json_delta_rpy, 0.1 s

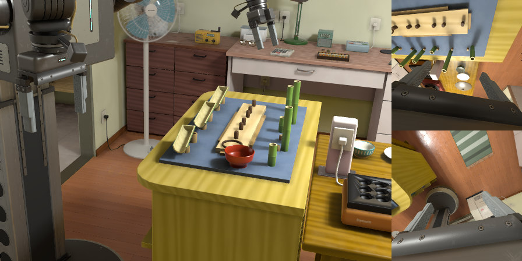R 453 -358 303, 0 0 -100, 0 -100 0, 110. L 417 644 259, 40 -7 -92, 2 100 -6, 110. Base. Camera 1111 -948 629, -48 79 -38, 85 53 3

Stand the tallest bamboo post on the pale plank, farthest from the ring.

{"left": {"position": {"x": 12.0, "y": 0.1, "z": -9.2}, "rotation": {"roll": 0.4, "pitch": -1.3, "yaw": -1.5}}}
